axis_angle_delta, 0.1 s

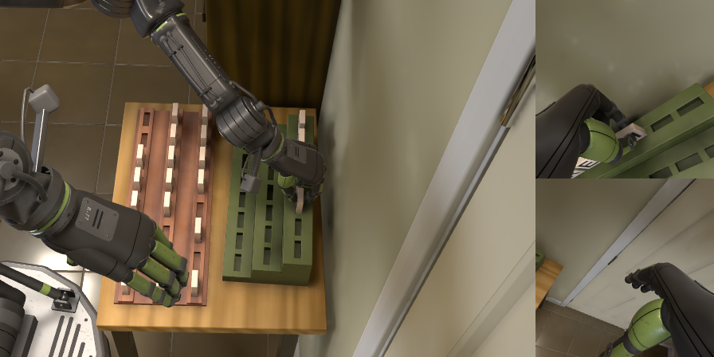R 454 -158 489, 0 0 -100, 100 0 0, 96, tips 15 -12 123, 21 106 124, 4 106 125, -13 107 122, -28 104 102. L 649 197 118, 4 1 -100, -99 -10 -4, 0, tips 15 -37 124, 16 -58 125, 6 -45 63, -10 -43 56, -22 -42 51. Base. Camera 614 -509 1235, -2 55 -83, 99 13 6

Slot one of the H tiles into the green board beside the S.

left position: 0.0 0.0 0.0; gripper: 0.0; thumb: 0.0 -0.1 0.0; index: 0.0 0.0 0.0; middle: 0.0 0.0 0.0; ring: 0.0 0.0 0.0; little: 0.0 0.0 0.0
base: 0.0 0.0 0.0
